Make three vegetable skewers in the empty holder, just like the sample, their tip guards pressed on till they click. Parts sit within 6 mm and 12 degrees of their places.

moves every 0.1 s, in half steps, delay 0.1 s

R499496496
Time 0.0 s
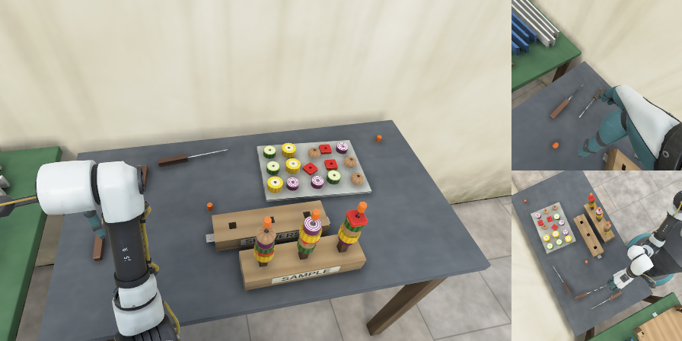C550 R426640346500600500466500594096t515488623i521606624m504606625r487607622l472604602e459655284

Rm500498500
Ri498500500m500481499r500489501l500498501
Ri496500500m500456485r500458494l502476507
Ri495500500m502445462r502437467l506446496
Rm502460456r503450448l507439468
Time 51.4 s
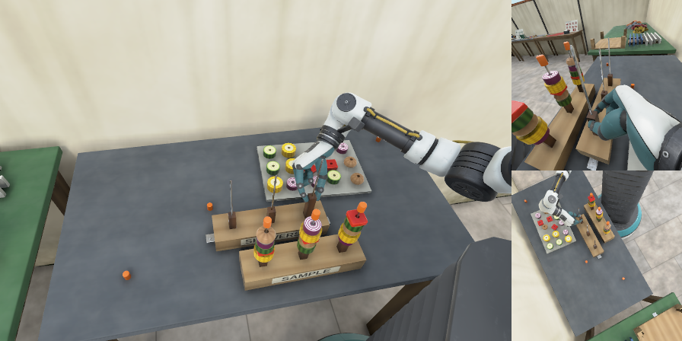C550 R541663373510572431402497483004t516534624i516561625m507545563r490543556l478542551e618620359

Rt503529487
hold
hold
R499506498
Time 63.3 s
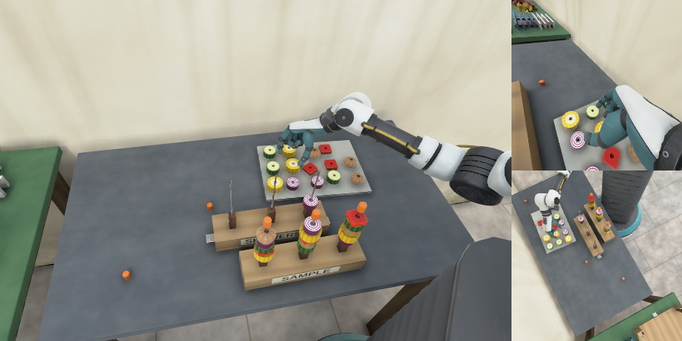C550 R532670416470589466427502569037t515511624i514582626m506544574r490540566l478539560e620621358

R513526576498538507500
R515526569498536507500
R514524552499530504500
R510522532501520504500
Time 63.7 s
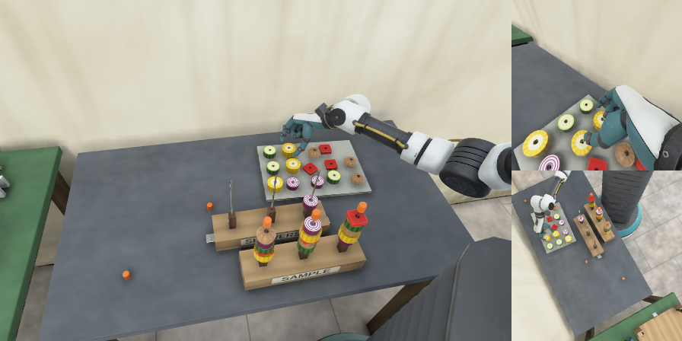C550 R534675432457586473448501586037t515511624i514582626m506544574r490540566l478539560e615619361

R505514515503510501500
R503506503
hold
hold
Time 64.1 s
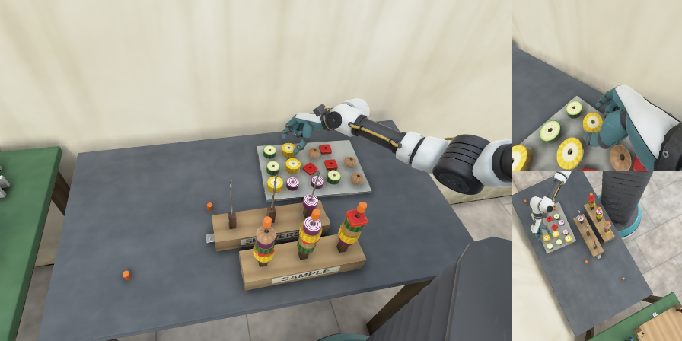C550 R535679438454586477457500590037t515511624i514582626m506544574r490540566l478539560e612618361

hold
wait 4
R501506496
R501518496499502503500
R501524496
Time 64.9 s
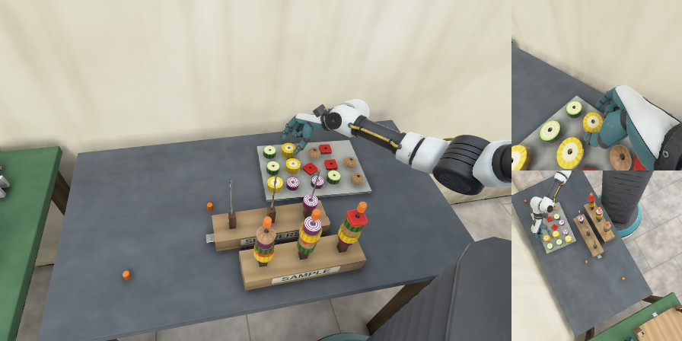C550 R535680437454586478457500590037t515511624i514582626m506544574r490540566l478539560e612618361

R501522496500500500500t500505500i500496500
R501516497
R499510498i500495500
Rt500504500i500494500
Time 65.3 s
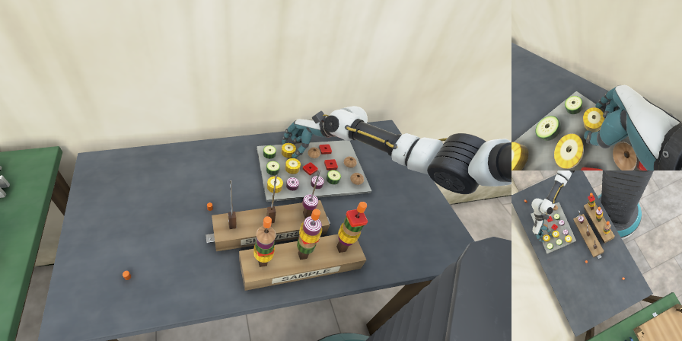C550 R535685437453585477457500590032t515514625i515580626m506544574r490540566l478539560e608617361

Rt500504500i500494500
Rt500504500i500493500
Rt500500499i500497500
Rt500504499i501494499l500500499
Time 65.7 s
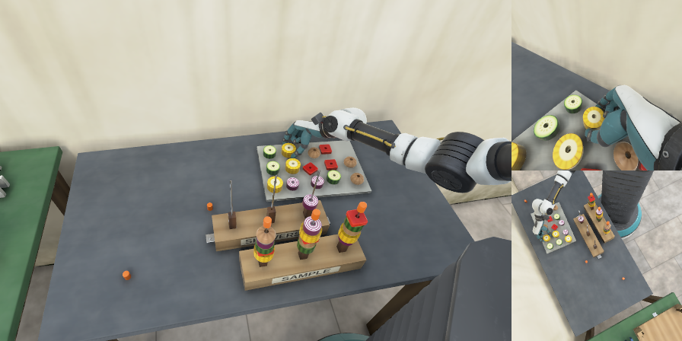C550 R535686437453586478457500590027t515517625i515575626m506544574r490540566l478539560e607616361

R503488495t501510499i502490498m500500497r500500497l500500497
R502472493500498500500t501510499l501500497
R503454482500494500500t501510499i501491498m500500497r500500497
R504434467500486500500t501508499m500500497r500500497l501501498
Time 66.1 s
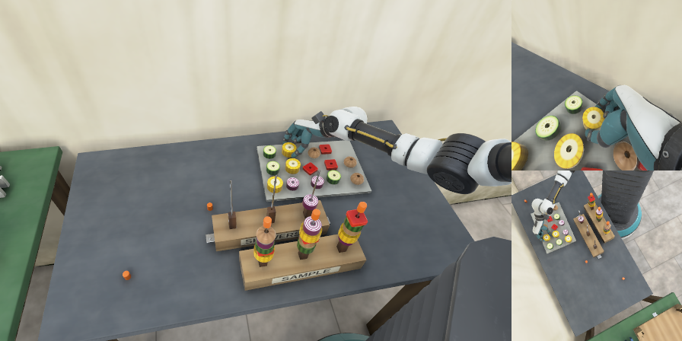C550 R535684437454586477457500590026t515518624i516573626m506544572r490540563l479539557e609617361

R507422448500476500500i500492499m500500497l500500498
R507412435501470502500i500493499m500500497r500500497l500500498
R506412425500464500500m500500497l500500498
R506414420500462500500m500500497r500501498l500501498
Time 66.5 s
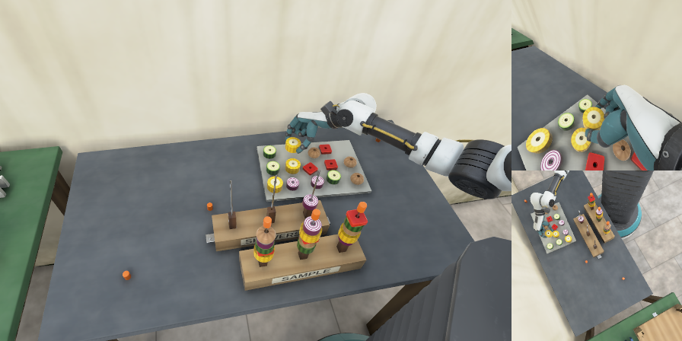C550 R536670428457586471444500583026t515518624i515573626m506544568r491540560l479540555e623620360

R506414419498462501500t501507499m500501498
R507418416498460501500r499501499l500501499
R505418415498460501500r499501499
R505420415498460501500
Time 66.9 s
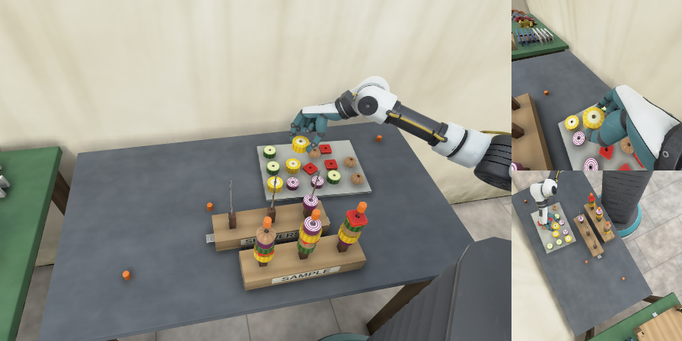C550 R538653411466586461425500566026t515518624i515573626m506544565r490541558l479541553e635616363

R505422415498460501500
R507424414500458500500
R507428414500458500500
R505430415497458499500
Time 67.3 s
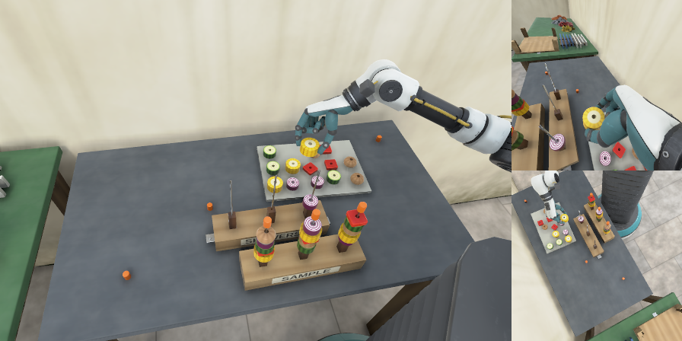C550 R539640396476586454411500546026t516518624i515573626m506545565r490541558l478541553e642611367

R503438417497460499500
R503450422498464501500
R502474439498472501500
R500500460498482501500
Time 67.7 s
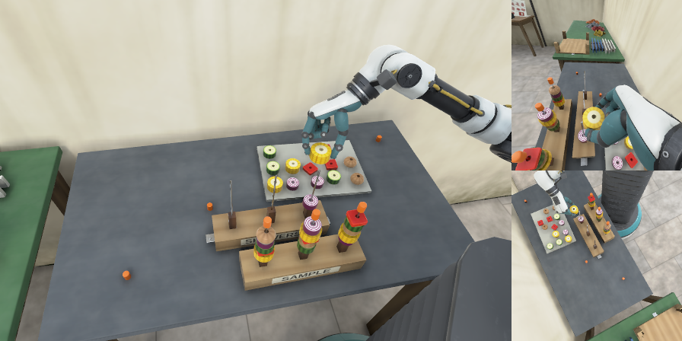C550 R541627379491586450402501519026t516518624i515573626m506545565r490541558l478541553e641608370

R498512480498490501500
R500508494
R499500498
hold
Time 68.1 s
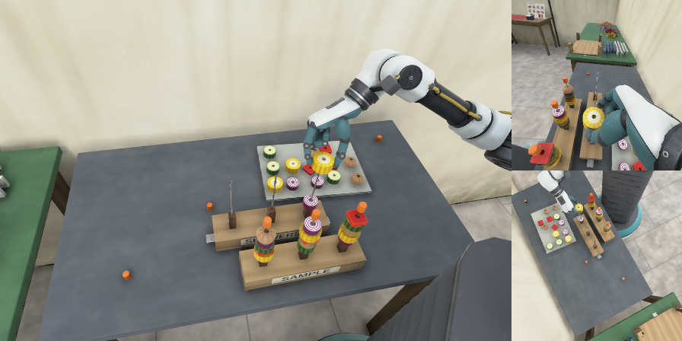C550 R542627372496585448400500508026t516518624i515573626m506545565r490541558l478541553e639611368

hold
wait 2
R497498499
R497500499
hold
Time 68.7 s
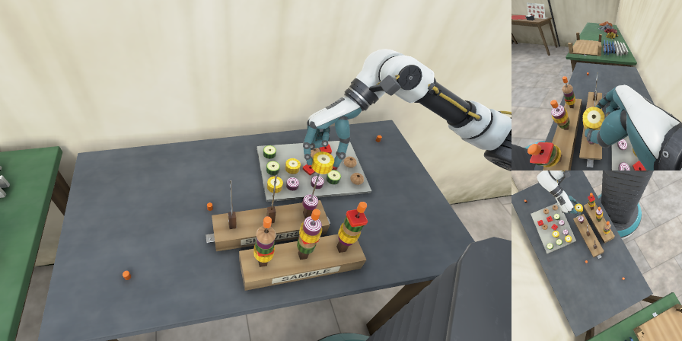C550 R541628372496585448400500508026t516518624i515573626m506545565r490541558l478541553e639611368

Rt499507499r500501500
hold
hold
R497504499502500499500
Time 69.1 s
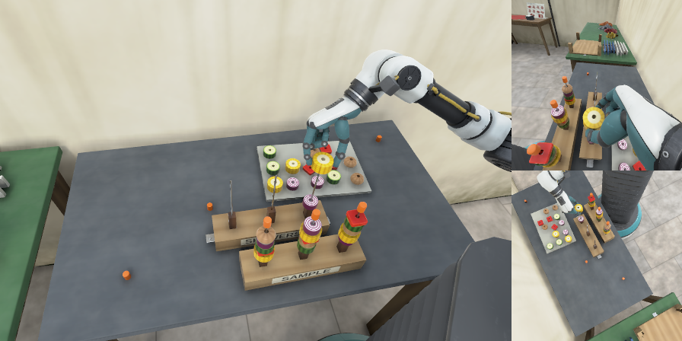C550 R541628372496585448400500508026t514518624i515573626m506545565r490542558l478541553e639611368

R497512499
R497518497502500499500
R499518496
R499520498
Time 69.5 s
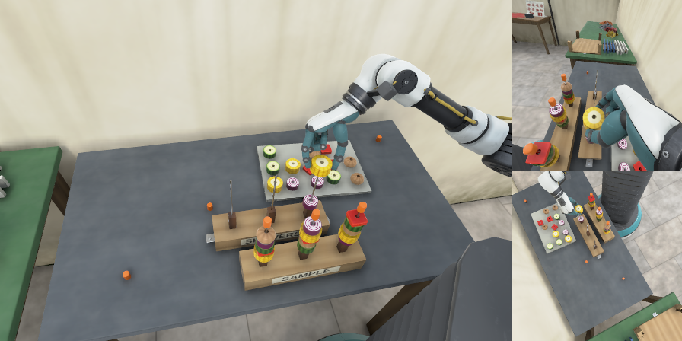C550 R541631372497586449400501508026t514518624i515573626m506545565r490542558l478541553e638613366

R499524498
R499538498
R499554498t502507500
R499574498
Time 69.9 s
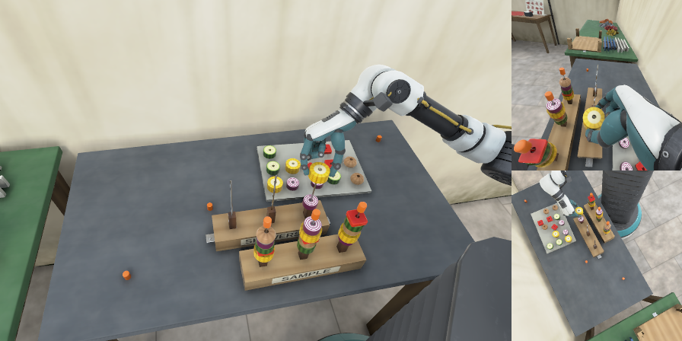C550 R541638372497586449400501508026t514518624i515573626m506545565r490542558l478541553e637616363

R499588498
R499580496
R499562498
R499540498
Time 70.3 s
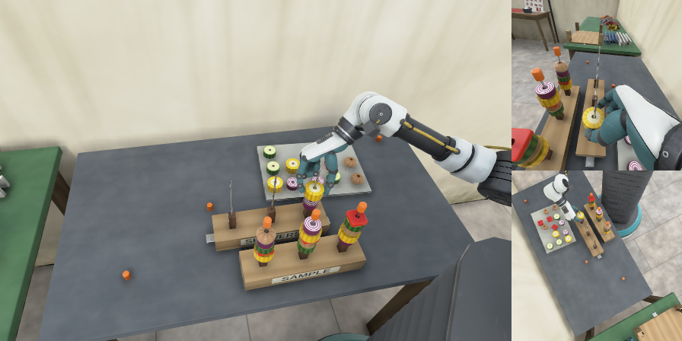C550 R541655372497586449400501508026t516517625i515573626m506545565r490542558l478541553e635622356

R499524498t500506499i501495499
R499510498t500502500i500498500
Rt500499500i500501500
R499498498t500497500i500503500
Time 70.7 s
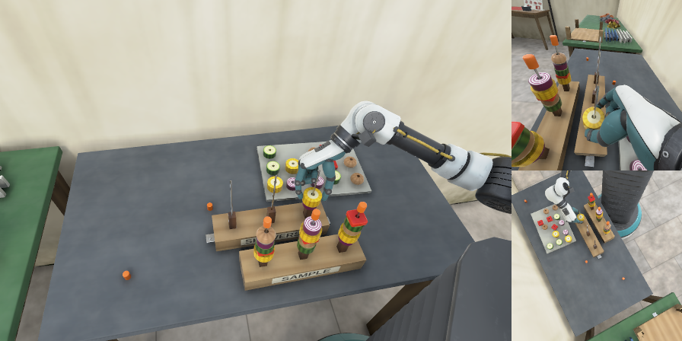C550 R541660372497586449400501508027t515517625i515574626m506545565r490542558l478541553e634624353

R499498498t500495500i500505500
Rt500488500i500513500m500499504r500498503l500498502
Rt500492500i500511500m500500506r500499505l500499504
Ri500506499m500499507
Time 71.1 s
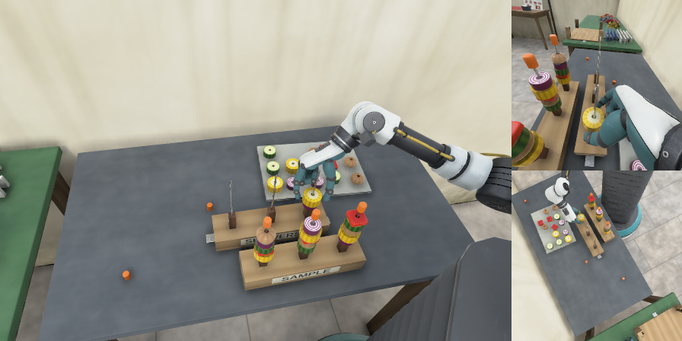C550 R541660372497586449400501508036t515511625i515580626m506544566r490542559l478541553e634624353

Rt500500499m500500505r500500503l500500503
R500488508500502500500r500500502
R503476524502506499500t499501499i500497500m500500502r500499503l501499503
R509476548503516497500t499505500i500494500
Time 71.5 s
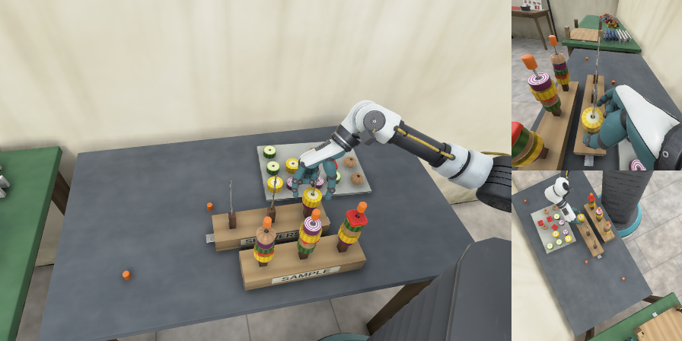C550 R541659374496586449400501509043t515507624i515586625m506544573r490541564l478540558e634623353

R515488567505528496500t500506500
R519504580505536496500t500504500
R521512581505538496500t501500500
R521518581507540496500t500501500i500497500
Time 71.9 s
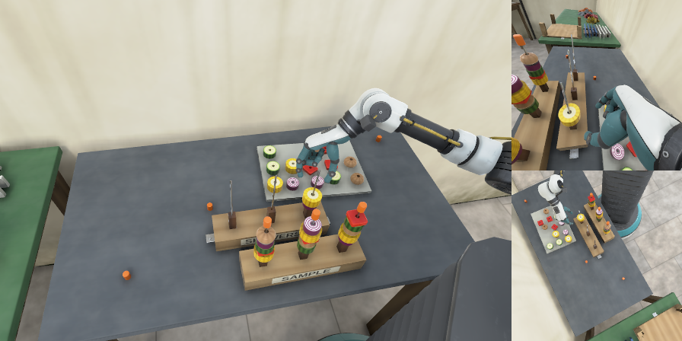C550 R544658388489588453404503529035t515512624i515580625m506543574r490540566l479539560e639618359

R520522576507540496500t500500501i500500501
R519526574507540496500t500501500
R517526574508540498500t500501500i500501500
R519528574509540495500
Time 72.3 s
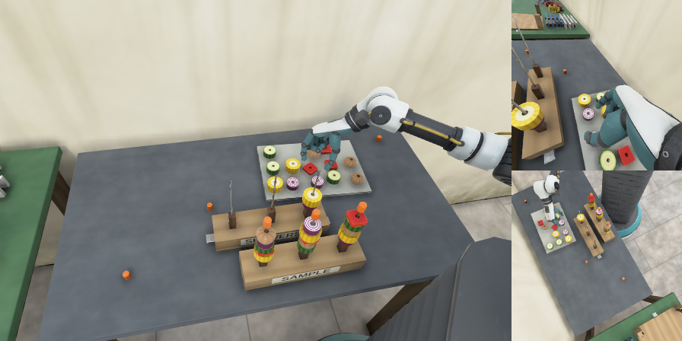C550 R548663405479590462416504555034t515513624i515580626m506543574r490540566l479539560e643616361

R519530574509540495500
R517530574507540496500
R516532572507540496500
R517536568507540496500
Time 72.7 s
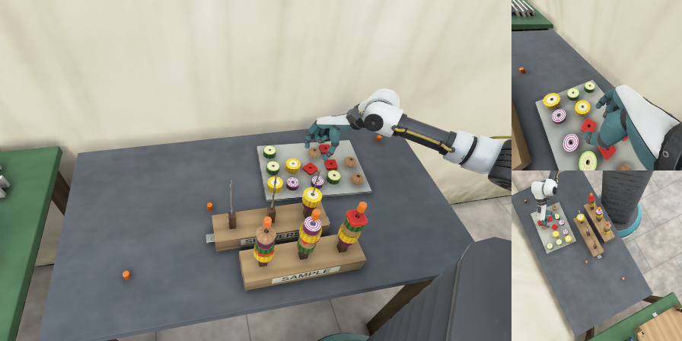C550 R552670421472592473435503576034t515513624i515580625m506543574r490540566l479539560e640617360

R515536562507536496500
R511534549505528496500
R506528532506520498500
R502518514504510499500
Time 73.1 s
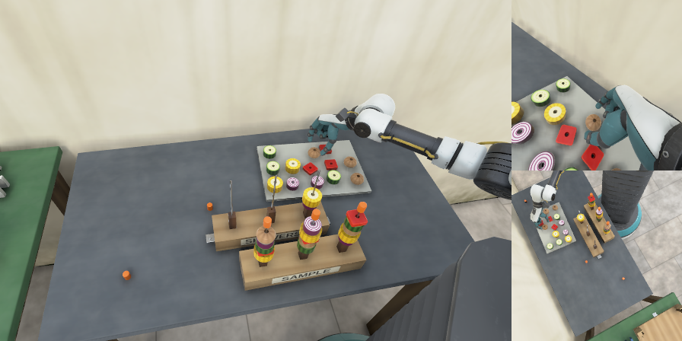C550 R555677434469594483454501589034t515513624i515580625m506543574r490540566l479539560e634620359

R501508504502504499500
hold
hold
R501508496
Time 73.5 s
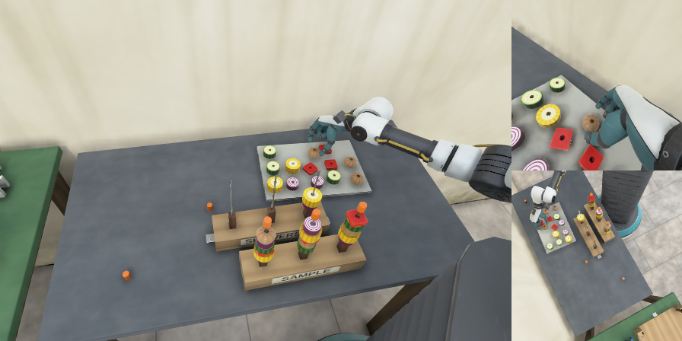C550 R556679436469594485457500590034t515513624i515580625m506543574r490540566l479539560e631621358

R501518496
R499522498
R497520499t500505500i500495500
R499518498
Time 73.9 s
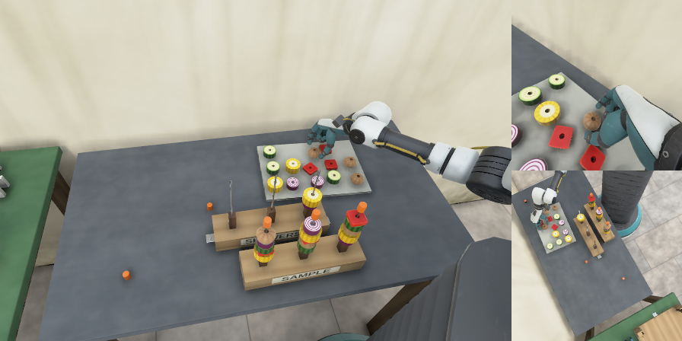C550 R556683436469594485457500590033t515513624i515580625m506543574r490540566l479539560e629621357

R501514497t500505500i500495500
Rt500504500i500495500
Rt500504500i500495500
Rt500504500i500495500
